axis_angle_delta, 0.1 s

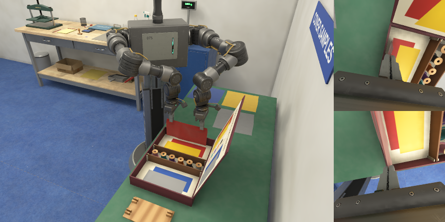R 413 15 938, 0 0 -100, 83 -56 0, 2. L 519 169 938, 5 7 -100, 83 -56 0, 2. Base. Camera 1513 -232 1752, -82 16 -56, 19 98 0

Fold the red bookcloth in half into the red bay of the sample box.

right position: 0.0 0.0 0.0; gripper: 0.1
left position: 0.0 0.0 0.0; gripper: 0.0
base: 0.0 0.0 0.0
